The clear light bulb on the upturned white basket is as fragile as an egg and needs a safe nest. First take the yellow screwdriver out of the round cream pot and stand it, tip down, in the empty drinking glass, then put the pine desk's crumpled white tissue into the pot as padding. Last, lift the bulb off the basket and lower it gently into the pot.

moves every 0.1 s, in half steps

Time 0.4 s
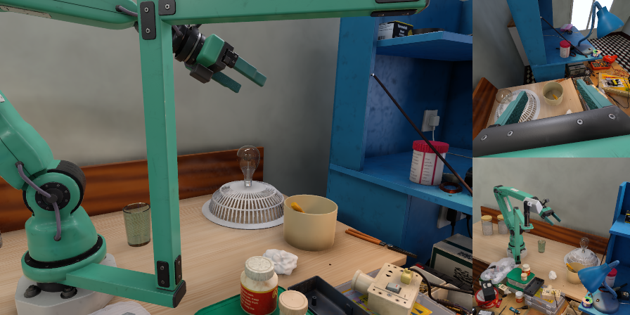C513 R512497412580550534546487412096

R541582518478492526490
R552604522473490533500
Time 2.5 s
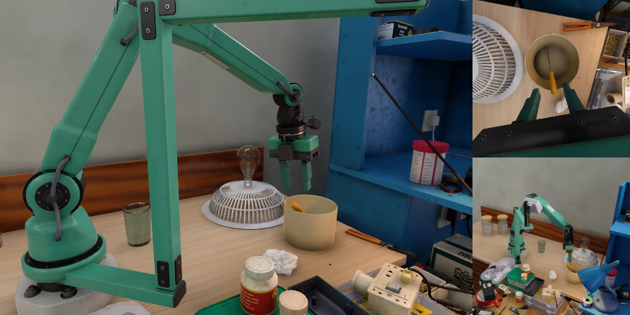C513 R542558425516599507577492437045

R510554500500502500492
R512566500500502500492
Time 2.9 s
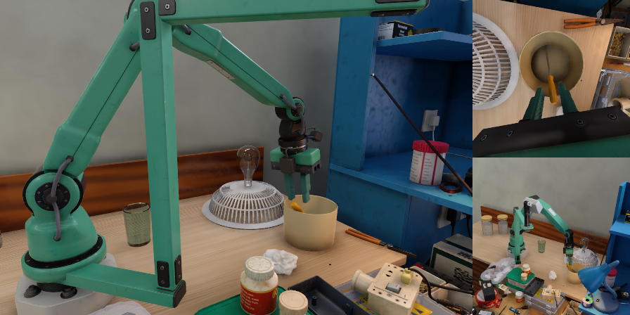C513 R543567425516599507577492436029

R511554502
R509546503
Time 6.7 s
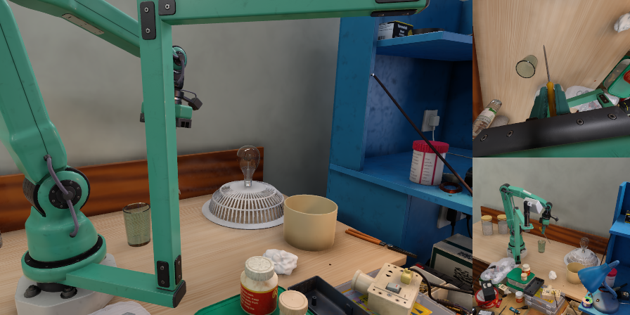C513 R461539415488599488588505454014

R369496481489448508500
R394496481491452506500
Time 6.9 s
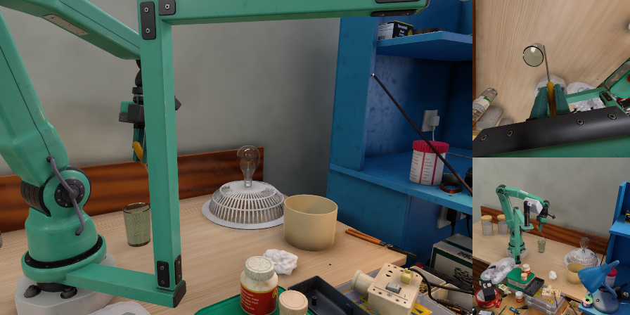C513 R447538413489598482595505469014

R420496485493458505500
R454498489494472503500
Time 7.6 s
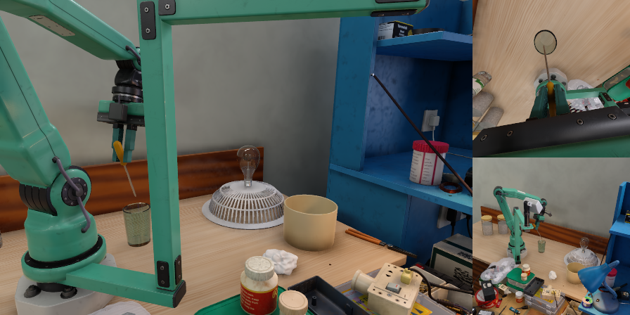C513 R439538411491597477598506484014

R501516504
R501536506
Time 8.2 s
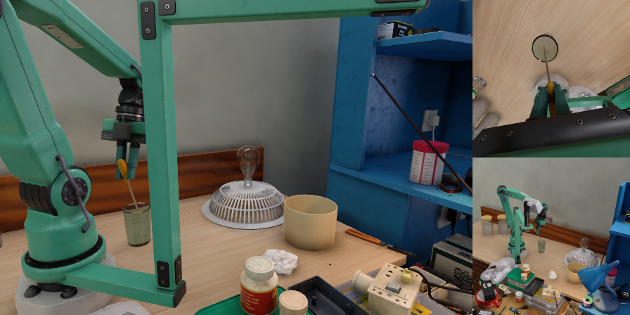C513 R440550413491597477599506485014

R504592513502498500500
R504586513
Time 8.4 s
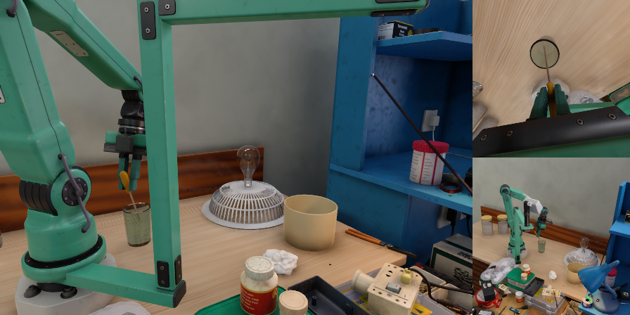C513 R440557414491597477599506485014

R502572512
R502558510500498500535
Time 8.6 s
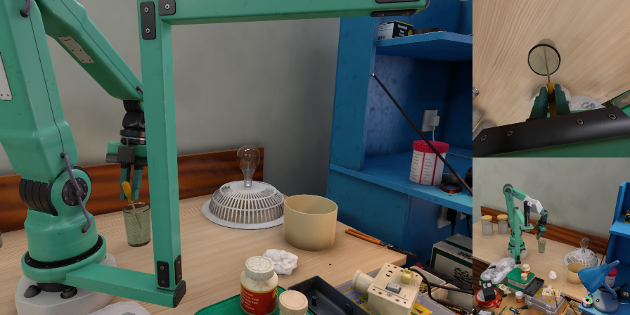C513 R440563415491597477599506485014

R501536506
R501520504
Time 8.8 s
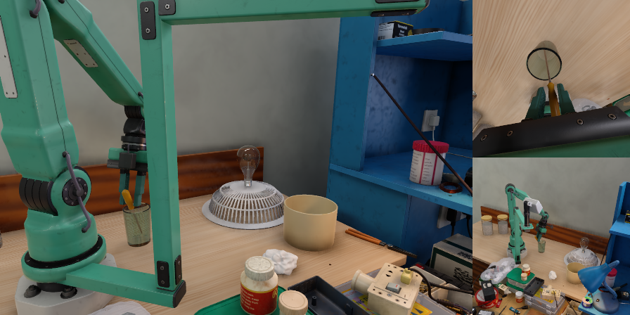C513 R440566416491597477599506486035

hold
hold
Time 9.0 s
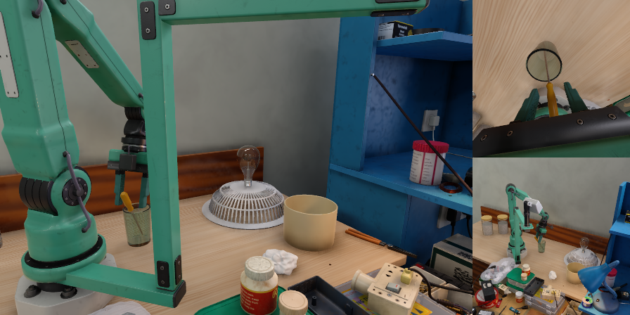C513 R440567416491597477599506486049

hold
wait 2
R503478504
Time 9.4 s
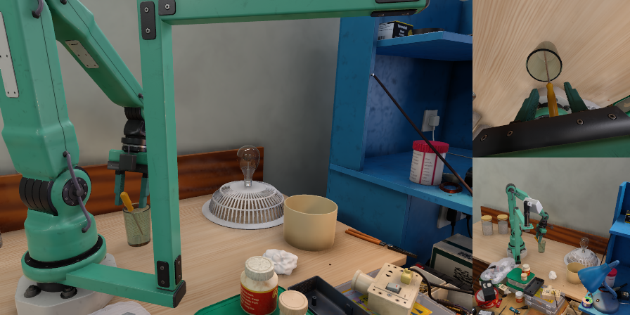C513 R440567416491597477599506486049

R505454507502502500500
R520426513506510497500
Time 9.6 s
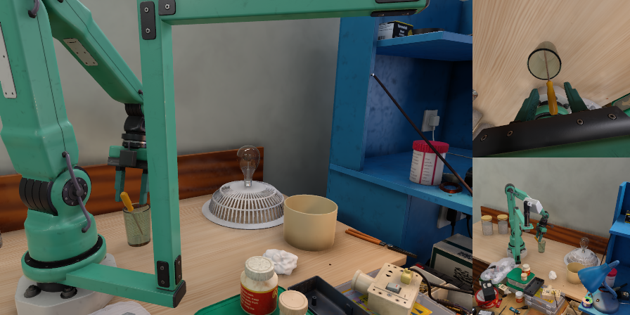C513 R441563417491597478599506486049

R536414510510520496505
R563438502515536491500
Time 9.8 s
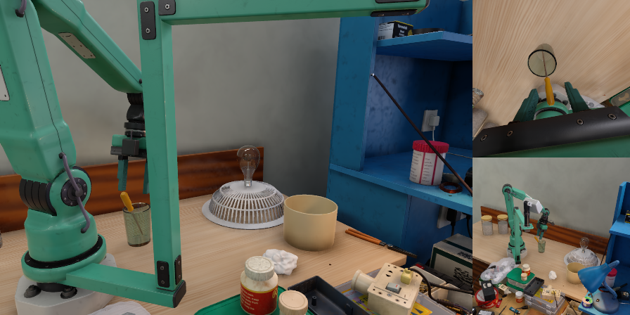C513 R444556418491598481598505481055

R585474488522550486506
R602510479525560482500
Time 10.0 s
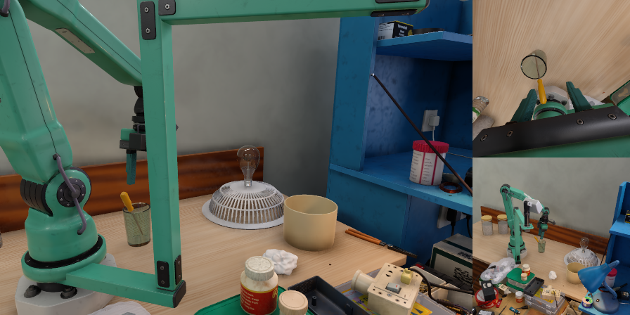C513 R451554417492599488595504468058

R611528472529564477504
R619538470528564473500
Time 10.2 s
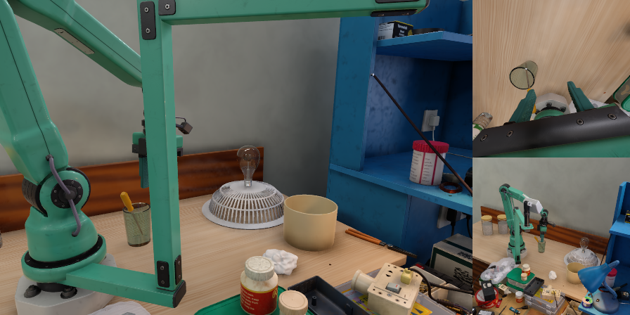C513 R459556415496600496588501452062

R624540467528562471504
R632542462527560467500
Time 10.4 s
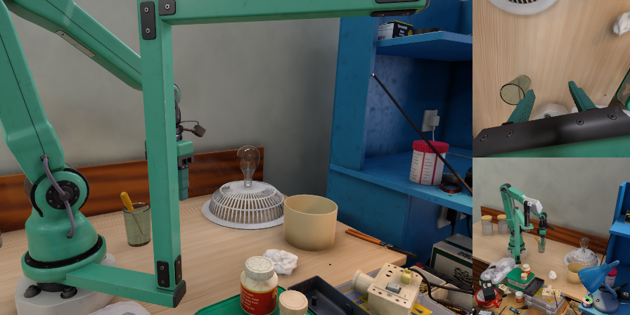C513 R468559413504600503579499439066

R637542457525558466504
R644542452524554462500
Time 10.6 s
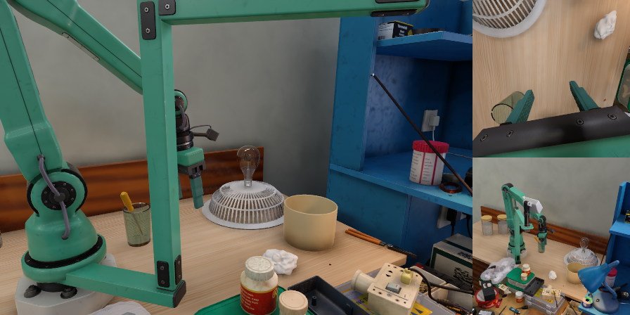C513 R479563410513599508568497427070

R648544449522550460505
R649544447519546458500
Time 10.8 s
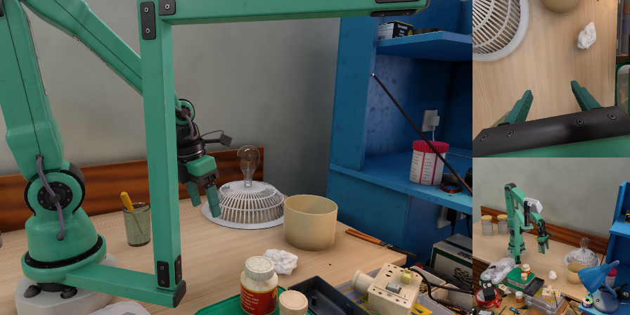C513 R490566407524596512558495419075

R649542447519542456504
R647540445517538457500
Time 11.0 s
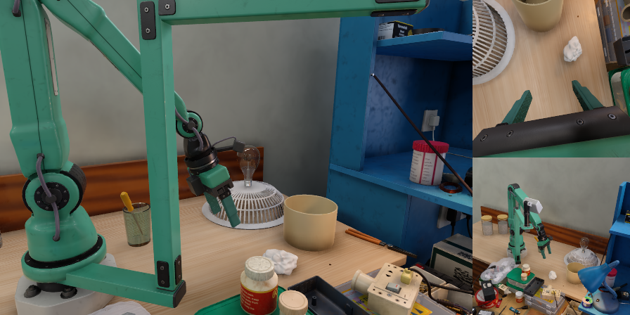C513 R501569403536592513548494412079

R640538449514532459500
R616532455511526466500
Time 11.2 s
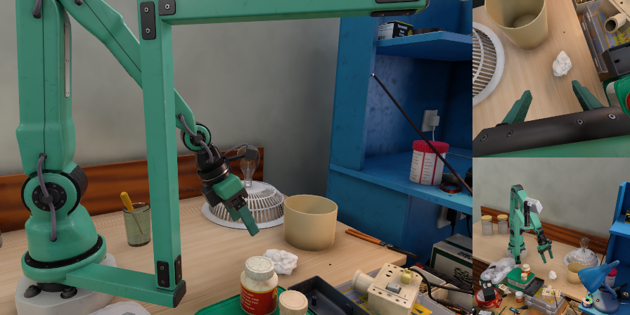C513 R512572400546588513539493408079

R590524465508518472500
R557516476505512481500
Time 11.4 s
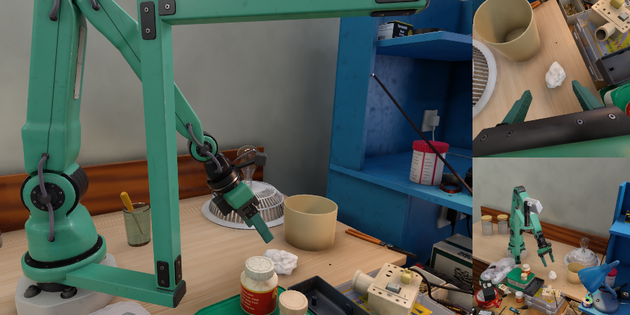C513 R518574397553584513534492406079

hold
hold
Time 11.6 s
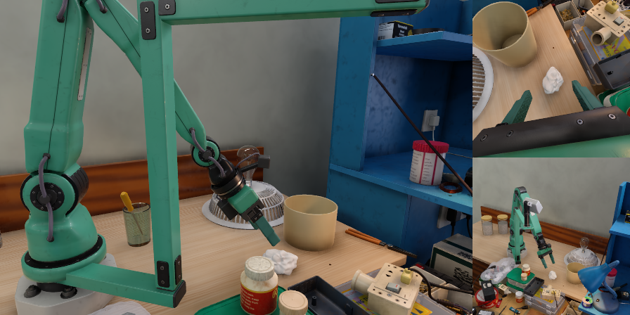C513 R520574397555582512533492406079

hold
hold
hold
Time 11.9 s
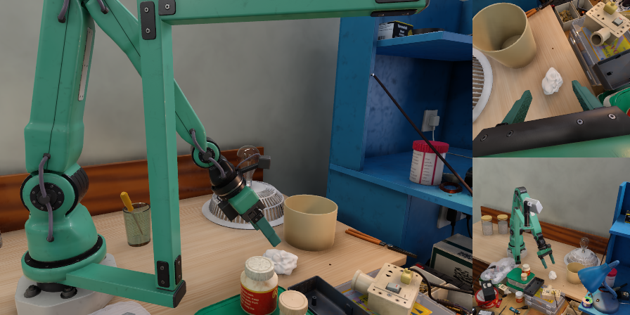C513 R521574396556582512532492406079

R508520501
R519542503
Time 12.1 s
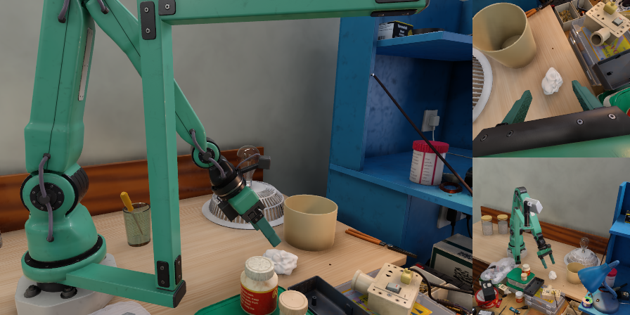C513 R521575396556582512532492406079

R531570505
R539586506
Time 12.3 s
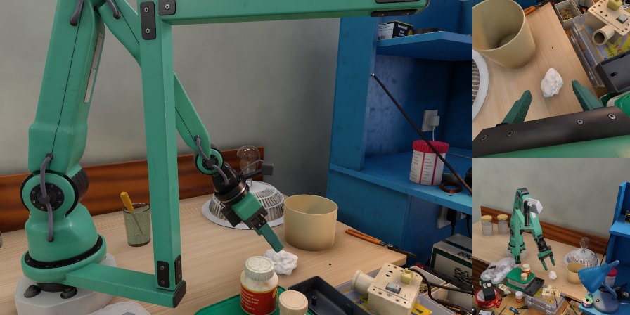C513 R523578396556582512532492406079

R539584506
R535570506
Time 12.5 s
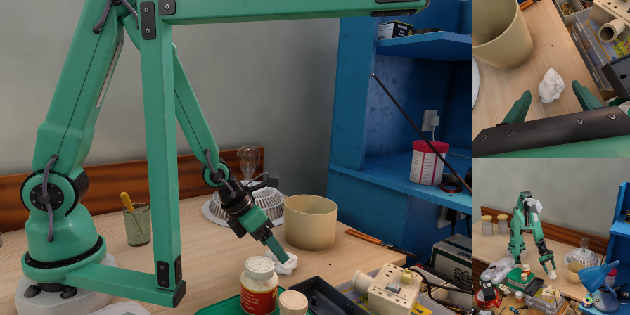C513 R526584397556582512532492406079

R523546504
hold
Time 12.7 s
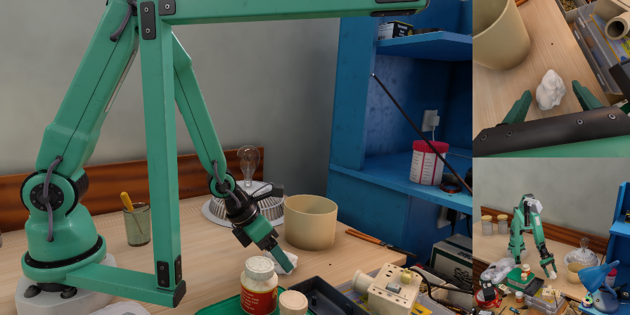C513 R528590397556582512532492406079

hold
R502502502500500500460
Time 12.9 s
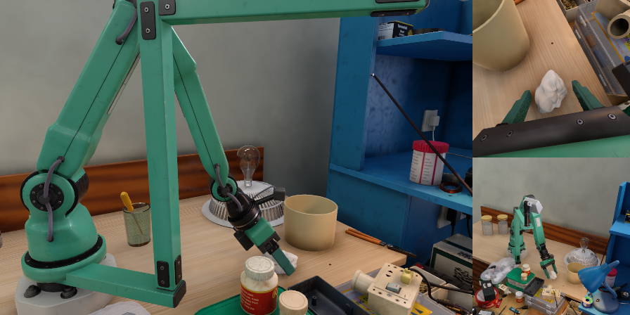C513 R529592398556582512532492406079

R500500500500500500460
R500500500500500500460
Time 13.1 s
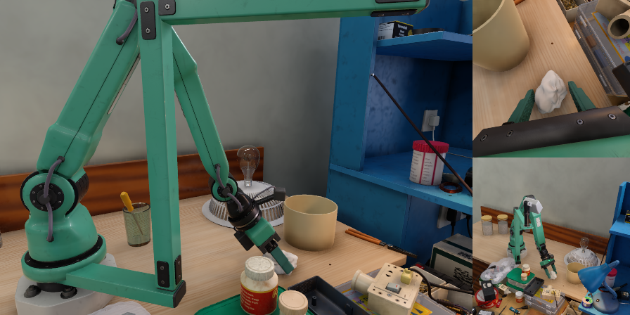C513 R529592398556582512532492406055

R500500500500500500472
hold
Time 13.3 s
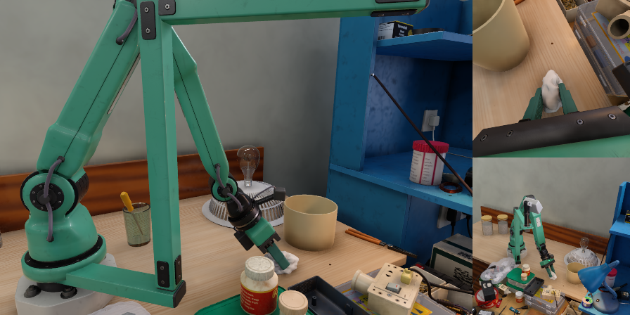C513 R529592398556582512532492406029

hold
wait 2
R496482501
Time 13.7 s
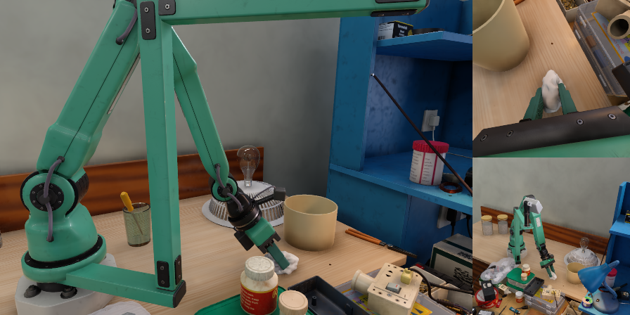C513 R529592398556582512532492406028

R494460501
R492428503500500502500
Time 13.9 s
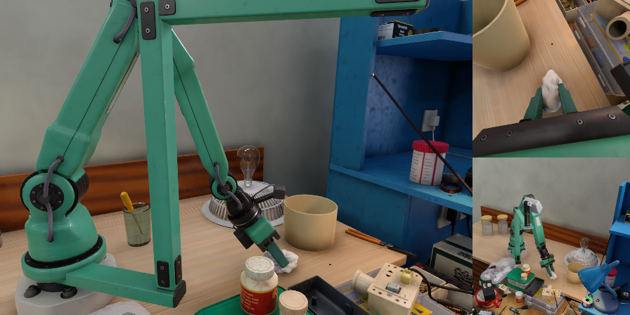C513 R529590398556582512532492406028

R495402507501498504500
R505386515499496506500
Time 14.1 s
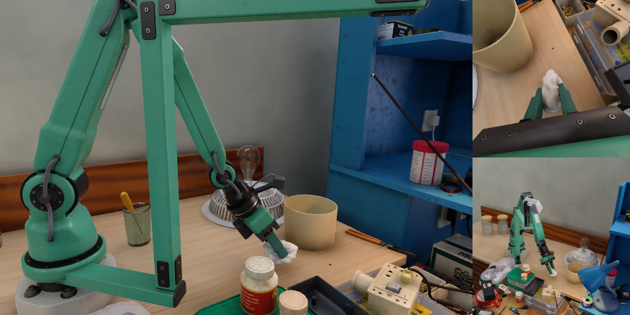C513 R528583398555582512532492406028

R517380528498494511500
R534394547497490517500
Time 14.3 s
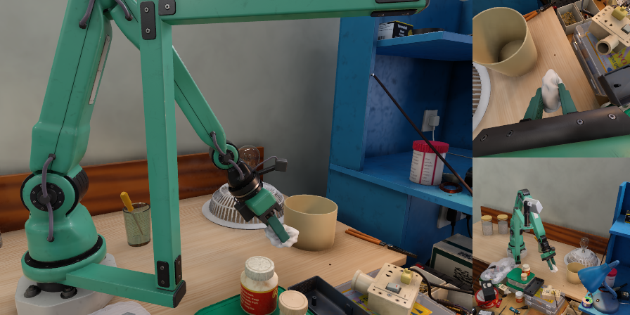C513 R529574399554583512534492406028

R550412567494486523500
R563442585493484530500
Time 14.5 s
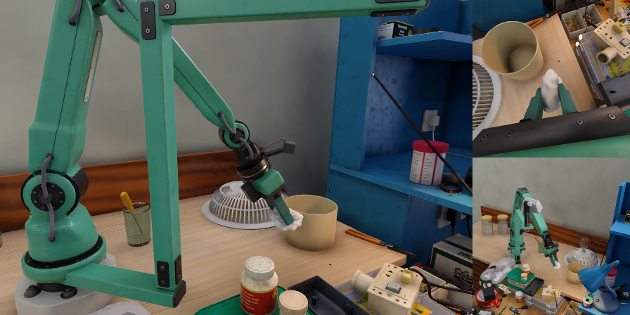C513 R533567404549586513537493407028

R570466594491482532500
R575484601489484534500
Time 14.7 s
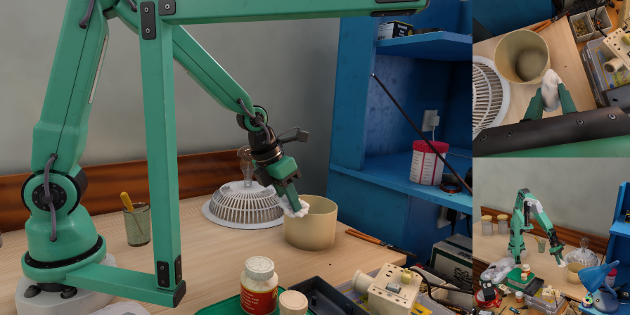C513 R538563410541590513542494409028

R578494603487484534500
R575500601487486534500
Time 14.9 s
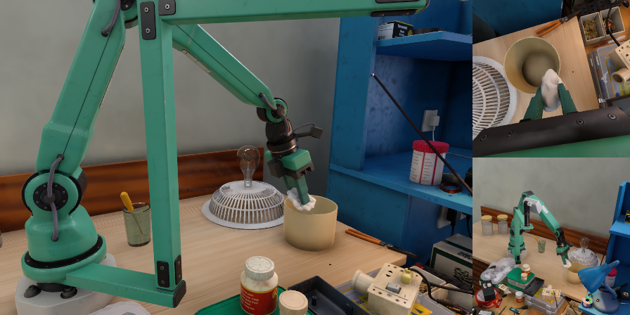C513 R542562416534593512545495411028

R572502594489486532500
R559502577490490526500
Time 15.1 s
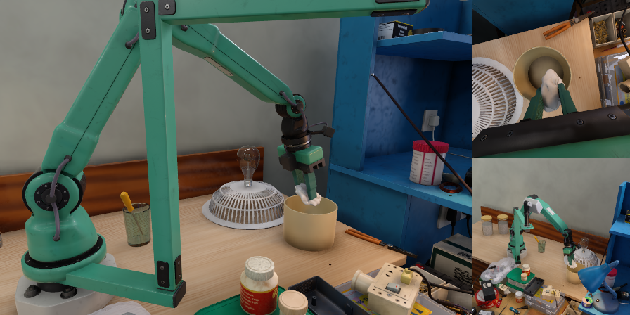C513 R548562424525596510549496413028

R546502559493492519500
R528500536
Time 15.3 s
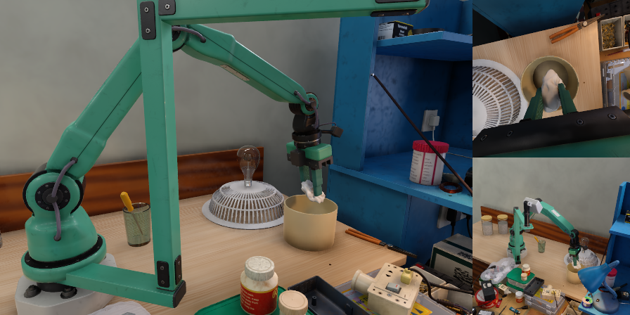C513 R553563431516598507552498415028

hold
R505500507
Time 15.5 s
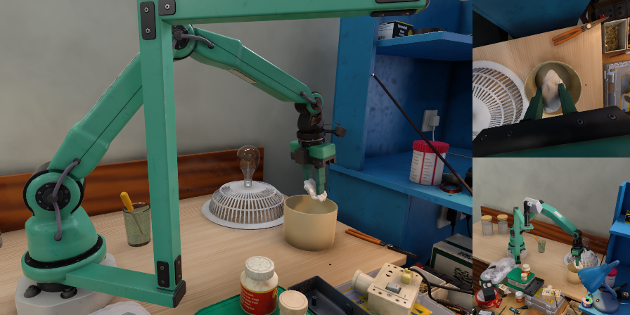C513 R555563433514599506553498415028

R501500504500500500500
R500500502
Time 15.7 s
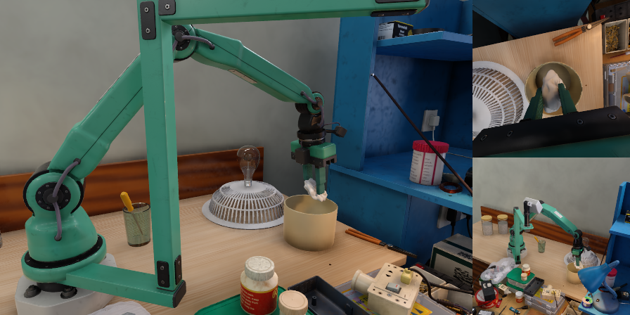C513 R555563433514599506553498415028

hold
R500504500
